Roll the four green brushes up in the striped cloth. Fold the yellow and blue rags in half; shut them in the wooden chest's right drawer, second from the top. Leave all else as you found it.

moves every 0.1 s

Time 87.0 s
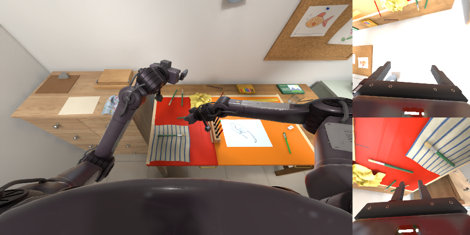C556 R513659358463582543424500435036e599568296 L497584376536535586409495540110e424617275 E500556

L545506497501515502500e476468536
L531518497497513503500e475465532
L516527499493510504500e476462528
L500533502490506506500e476461524
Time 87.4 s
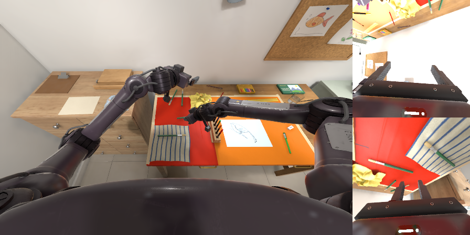C556 R513659358463582543424500435036e599568295 L509593376547543577417493555110e413601289 E500556

L484536505487502506500e477460520
L471535507486498506500e479461515
L461531508486495506500e481464511
L455526508486492505500e484467508
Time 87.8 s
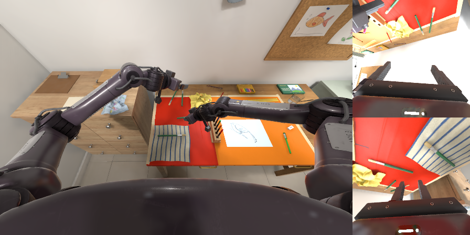C556 R513659358463582543424500435036e600568295 L495608380539562568415497552110e403584296 E500556

L453521508487490505500e486470505
L455516507489490504500e489474503
L458512504491490503500e491479501
L465508502493491502500e493485500
